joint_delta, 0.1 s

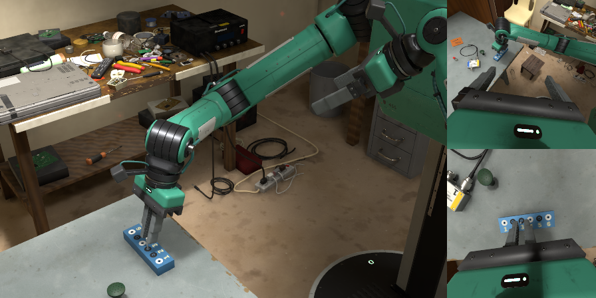R joints 55 22 -48 81 -138 93 34, 733 -157 57, 31 3 -95, 9 -100 0, 13. L joints 70 29 -39 135 -105 90 29, 443 23 368, 39 -67 -63, -88 -47 -5, 110. Torso joints 602. Camera 1064 608 796, -47 -70 -55, -83 56 -1

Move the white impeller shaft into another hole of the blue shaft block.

R496500498497497493500501
